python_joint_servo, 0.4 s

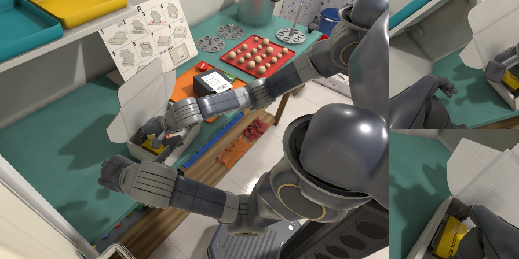R joints -11 40 -53 79 -2 -87 63, 496 85 868, 0 0 -100, 100 -4 0, 81, tips 16 -1 124, 23 95 126, 7 96 125, -10 42 56, -22 42 51. L joints -10 17 39 123 19 -99 -22, 442 264 972, 13 -15 -98, -99 3 -14, 62, tips 15 -8 124, 24 -85 125, 7 -85 125, -10 -41 66, -21 -39 59. Torso joints 605. Base. Camera 149 462 1544, 31 -57 -76, -87 -50 2
right.servo_j([-0.192, 0.706, -0.921, 1.372, -0.029, -1.526, 1.105])
right.gripper.move(0.081)
right.move_thumb(0.016, -0.001, 0.124)
right.move_index(0.023, 0.095, 0.126)
right.move_middle(0.007, 0.096, 0.125)
right.move_ring(-0.010, 0.042, 0.056)
right.move_little(-0.022, 0.042, 0.051)
left.servo_j([-0.174, 0.288, 0.683, 2.140, 0.331, -1.732, -0.378])
left.gripper.move(0.062)
left.move_thumb(0.015, -0.008, 0.124)
left.move_index(0.024, -0.085, 0.125)
left.move_middle(0.007, -0.085, 0.125)
left.move_ring(-0.010, -0.041, 0.066)
left.move_little(-0.021, -0.039, 0.059)
torso.move(0.605)
base.move(0.000, 0.000, 0.000)

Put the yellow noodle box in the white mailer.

right.servo_j([-0.192, 0.706, -0.921, 1.373, -0.029, -1.527, 1.105])
right.gripper.move(0.092)
right.move_thumb(0.016, -0.007, 0.124)
right.move_index(0.023, 0.100, 0.126)
right.move_middle(0.007, 0.101, 0.125)
right.move_ring(-0.010, 0.041, 0.058)
right.move_little(-0.021, 0.042, 0.051)
left.move_thumb(0.015, -0.008, 0.125)
left.move_ring(-0.010, -0.040, 0.065)
